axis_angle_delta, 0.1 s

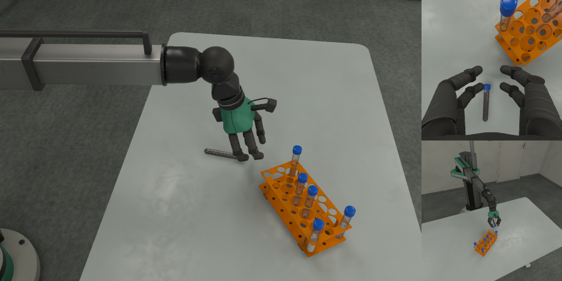R 695 795 70, 26 27 -93, 66 -75 -4, 30, tips 18 -23 147, 18 23 146, -18 23 146, -18 -23 147. Camera 1133 323 745, -55 43 -72, 61 79 0

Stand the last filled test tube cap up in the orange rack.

position: -2.1 -0.8 -1.6; rotation: -0.67 0.74 -0.10 14.8; gripper: 3.1; thumb: 0.0 0.0 0.0; index: 0.0 0.0 0.0; middle: 0.0 0.0 0.0; ring: 0.0 0.0 0.0
